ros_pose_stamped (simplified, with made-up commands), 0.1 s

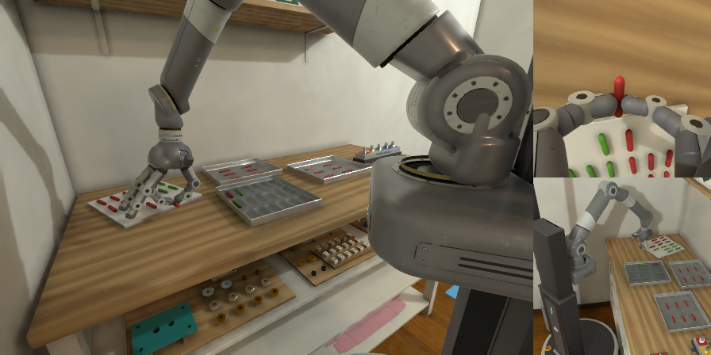R 670 -26 50, 6 11 -99, 41 90 13, 4, tips 0 -18 158, 30 114 165, 0 9 161, -30 114 165. Base. Camera 177 454 332, 37 -87 -32, -92 -38 -3
pose: {position: {x: 0.6699, y: -0.0260, z: 0.0495}, orientation: {x: 0.210, y: 0.976, z: 0.062, w: 0.018}}
gripper: {position: 0.0039}
thumb: {thumb_x: 0.0000, thumb_y: -0.0178, thumb_z: 0.1582}
index: {index_x: 0.0303, index_y: 0.1143, index_z: 0.1648}
middle: {middle_x: 0.0000, middle_y: 0.0093, middle_z: 0.1606}
ring: {ring_x: -0.0303, ring_y: 0.1144, ring_z: 0.1649}
base: {forward: 0.0000, left: 0.0000, turn_left: 0.000}

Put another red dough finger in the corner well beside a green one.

pose: {position: {x: 0.6072, y: -0.0503, z: 0.0495}, orientation: {x: 0.244, y: 0.967, z: 0.076, w: 0.017}}
gripper: {position: 0.0000}
thumb: {thumb_x: 0.0000, thumb_y: -0.0160, thumb_z: 0.1574}
index: {index_x: 0.0303, index_y: 0.1143, index_z: 0.1647}
middle: {middle_x: 0.0000, middle_y: 0.0067, middle_z: 0.1594}
ring: {ring_x: -0.0303, ring_y: 0.1152, ring_z: 0.1647}
base: {forward: 0.0002, left: 0.0000, turn_left: 0.000}
